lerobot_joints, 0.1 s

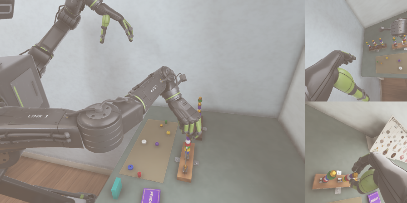R joints 86 17 -83 67 48 -103 100, 627 -163 139, 0 -1 -100, 56 -83 1, 20, tips 15 30 123, 23 65 125, 6 65 125, -10 41 66, -22 39 59. L joints 137 40 -89 102 -81 95 -117, 425 143 438, 0 0 -100, -100 0 0, 96, tips 15 12 123, 21 -106 124, 4 -106 125, -13 -107 122, -28 -104 102. Torso joints 377. Base. Camera 393 -632 544, 19 86 -47, 97 -24 -4
{"right_j1.pos": 86.3, "right_j2.pos": 17.2, "right_j3.pos": -82.9, "right_j4.pos": 67.3, "right_j5.pos": 47.5, "right_j6.pos": -102.9, "right_j7.pos": 99.9, "right_grip.pos": 21, "right_thumb_x.pos": 15.3, "right_thumb_y.pos": 30.0, "right_thumb_z.pos": 123.4, "right_index_x.pos": 23.4, "right_index_y.pos": 64.7, "right_index_z.pos": 124.8, "right_middle_x.pos": 6.1, "right_middle_y.pos": 64.9, "right_middle_z.pos": 124.5, "right_ring_x.pos": -9.8, "right_ring_y.pos": 40.8, "right_ring_z.pos": 65.6, "right_little_x.pos": -21.5, "right_little_y.pos": 38.9, "right_little_z.pos": 59.1, "left_j1.pos": 136.8, "left_j2.pos": 39.8, "left_j3.pos": -89.3, "left_j4.pos": 102.4, "left_j5.pos": -81.2, "left_j6.pos": 95.2, "left_j7.pos": -116.9, "left_grip.pos": 100, "left_thumb_x.pos": 15.0, "left_thumb_y.pos": 12.0, "left_thumb_z.pos": 123.1, "left_index_x.pos": 21.1, "left_index_y.pos": -105.6, "left_index_z.pos": 124.2, "left_middle_x.pos": 4.0, "left_middle_y.pos": -106.2, "left_middle_z.pos": 125.3, "left_ring_x.pos": -12.6, "left_ring_y.pos": -106.9, "left_ring_z.pos": 121.5, "left_little_x.pos": -28.2, "left_little_y.pos": -104.4, "left_little_z.pos": 102.2, "t1.pos": 377.4, "forward.pos": 0.0, "left.pos": 0.0, "turn_left.pos": 0.0}

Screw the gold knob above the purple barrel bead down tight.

{"right_j1.pos": 85.9, "right_j2.pos": 24.6, "right_j3.pos": -83.0, "right_j4.pos": 77.4, "right_j5.pos": 47.7, "right_j6.pos": -92.7, "right_j7.pos": 85.9, "right_grip.pos": 14, "right_thumb_x.pos": 15.3, "right_thumb_y.pos": 37.0, "right_thumb_z.pos": 121.4, "right_index_x.pos": 23.4, "right_index_y.pos": 61.7, "right_index_z.pos": 123.8, "right_middle_x.pos": 6.1, "right_middle_y.pos": 61.9, "right_middle_z.pos": 123.5, "right_ring_x.pos": -9.8, "right_ring_y.pos": 40.8, "right_ring_z.pos": 64.6, "right_little_x.pos": -20.7, "right_little_y.pos": 39.2, "right_little_z.pos": 58.9, "left_j1.pos": 136.8, "left_j2.pos": 39.8, "left_j3.pos": -89.3, "left_j4.pos": 102.3, "left_j5.pos": -81.2, "left_j6.pos": 95.2, "left_j7.pos": -117.0, "left_grip.pos": 100, "left_thumb_x.pos": 15.0, "left_thumb_y.pos": 11.9, "left_thumb_z.pos": 123.1, "left_index_x.pos": 21.1, "left_index_y.pos": -105.6, "left_index_z.pos": 124.2, "left_middle_x.pos": 4.0, "left_middle_y.pos": -106.2, "left_middle_z.pos": 125.3, "left_ring_x.pos": -12.6, "left_ring_y.pos": -106.9, "left_ring_z.pos": 121.5, "left_little_x.pos": -28.2, "left_little_y.pos": -104.3, "left_little_z.pos": 102.2, "t1.pos": 377.2, "forward.pos": 0.0, "left.pos": 0.0, "turn_left.pos": 0.0}
